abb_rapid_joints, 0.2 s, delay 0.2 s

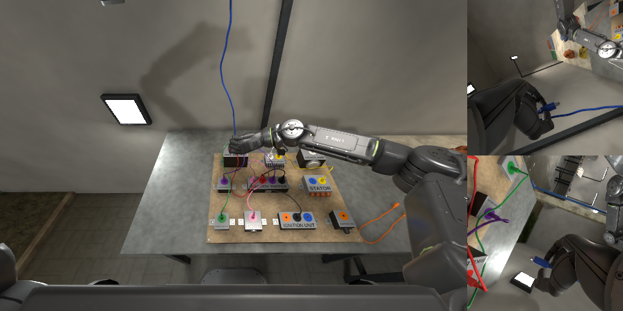R joints 76 44 -90 102 -41 27 37, 525 2 220, 66 63 -42, -70 72 -1, 8, tips 14 25 91, 15 54 91, 5 36 62, -8 34 56, -18 33 50. L joints 133 43 -89 106 -70 36 128, 485 8 621, 87 -31 -39, 30 95 -9, 1, tips 14 -29 90, 15 -48 92, 5 -38 52, -8 -36 46, -18 -35 42. Torso joints 821. Base. Head 0 50. Camera 131 0 621, 64 0 -77, 0 -100 0
T_ROB_R: MoveAbsJ [75.5,44.4,-90.5,101.8,-40.5,27.1,36.6], vmax, fine, tool0;
T_ROB_R: g_MoveTo 7.7;
T_ROB_R: Set_thumb [14.2,24.8,90.8];
T_ROB_R: Set_index [14.9,53.7,91.3];
T_ROB_R: Set_middle [5.2,36.4,62.4];
T_ROB_R: Set_ring [-8.3,33.8,55.8];
T_ROB_R: Set_little [-18.0,32.6,50.1];
T_ROB_L: MoveAbsJ [132.9,43.0,-89.0,105.7,-70.1,36.1,128.1], vmax, fine, tool0;
T_ROB_L: g_MoveTo 1.1;
T_ROB_L: Set_thumb [13.7,-29.3,89.9];
T_ROB_L: Set_index [15.3,-48.3,91.7];
T_ROB_L: Set_middle [5.1,-37.6,52.0];
T_ROB_L: Set_ring [-8.4,-35.9,46.5];
T_ROB_L: Set_little [-18.4,-35.4,42.4];
Set_torso [820.6];
Set_base [0.0,0.0,0.0];
Set_head [0.1,50.0];

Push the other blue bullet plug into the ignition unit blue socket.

T_ROB_R: MoveAbsJ [75.5,44.5,-90.5,101.8,-40.5,27.0,36.7], vmax, fine, tool0;
T_ROB_R: g_MoveTo 6.2;
T_ROB_R: Set_thumb [14.1,27.8,90.8];
T_ROB_R: Set_index [14.9,51.3,91.8];
T_ROB_R: Set_middle [5.2,37.2,62.4];
T_ROB_R: Set_ring [-8.4,33.4,55.6];
T_ROB_R: Set_little [-17.5,32.6,49.9];
T_ROB_L: g_MoveTo 0.2;
T_ROB_L: Set_thumb [15.1,-36.6,86.6];
T_ROB_L: Set_index [16.5,-41.2,87.8];
T_ROB_L: Set_middle [5.1,-37.7,52.4];
T_ROB_L: Set_ring [-8.9,-35.3,47.0];
T_ROB_L: Set_little [-17.9,-34.7,43.2];
Set_base [0.0,-0.1,0.0];
Set_head [-0.1,50.1];
